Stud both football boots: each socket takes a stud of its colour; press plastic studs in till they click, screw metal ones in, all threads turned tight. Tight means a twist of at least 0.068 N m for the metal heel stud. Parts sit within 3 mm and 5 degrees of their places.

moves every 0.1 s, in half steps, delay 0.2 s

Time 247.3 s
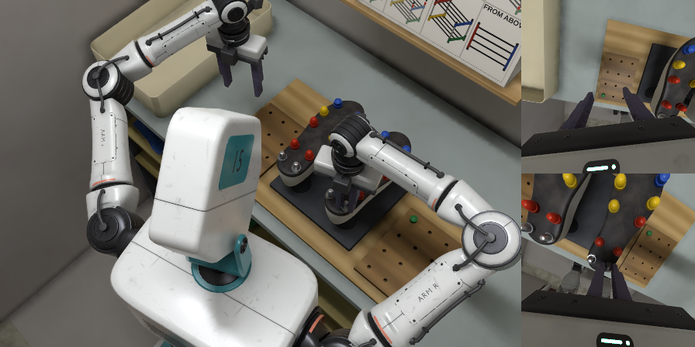C559 R522794405500600500579500439016e572721349 L467784482500600500590500457070e402738451

R500496500500606500500
R500496500500606500500e483470490
R500496500500604500500
R500498500500590500500
R500498500500570500500
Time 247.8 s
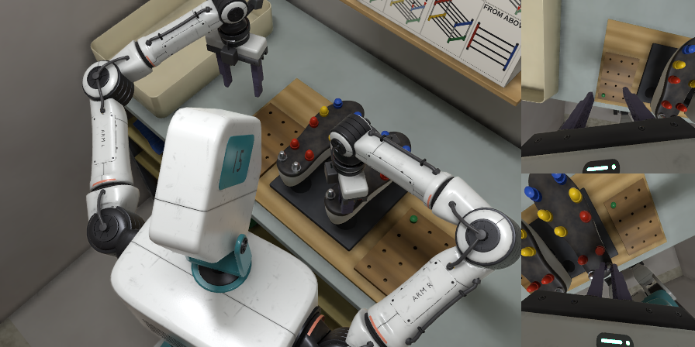C559 R522794405500600500494500400016e567713347 L467784482499600500590500457070e402738451

R500498500500542500500
hold
hold
R500498500500502500510
R500498500500502500509
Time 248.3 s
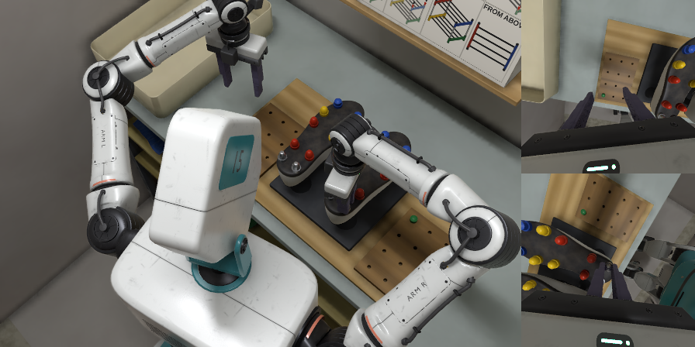C559 R522794405500600500454500411016e566711346 L467784482500600500590500457070e402738451

hold
hold
R500498500500498500500
R500494500500492500500
R501486498500482500500e499494495
